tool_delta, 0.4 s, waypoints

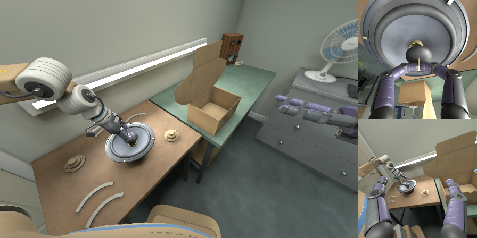R 241 169 217, -80 7 59, 57 36 74, 126, tips 0 -74 146, 0 74 147. L -205 416 308, 30 94 19, -51 -1 86, 0, tips 0 11 130, 0 -4 130. Base. Head 12 45. Camera 523, 0 71 70, 100 0 0

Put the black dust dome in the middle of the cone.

R500500500500500500500 L511497512501501500501t500497498i500504497 B500500500
